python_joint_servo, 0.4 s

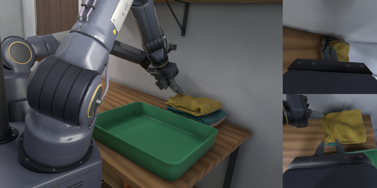R joints -40 49 -21 90 -42 26 52, 601 -14 146, 56 -1 -83, 8 -99 7, 35. L joints 13 75 35 48 -6 39 4, 742 33 86, 39 -70 -61, 5 -64 77, 2. Torso joints 507. Base. Camera -114 -596 392, 66 69 -30, 74 -67 8
right.servo_j([-0.703, 0.850, -0.364, 1.573, -0.727, 0.451, 0.913])
right.gripper.move(0.035)
left.servo_j([0.225, 1.305, 0.618, 0.833, -0.108, 0.685, 0.069])
left.gripper.move(0.002)
torso.move(0.507)
base.move(0.000, 0.000, 0.000)

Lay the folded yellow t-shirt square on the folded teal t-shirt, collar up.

left.servo_j([0.216, 1.302, 0.613, 0.826, -0.106, 0.693, 0.082])
left.gripper.move(0.018)
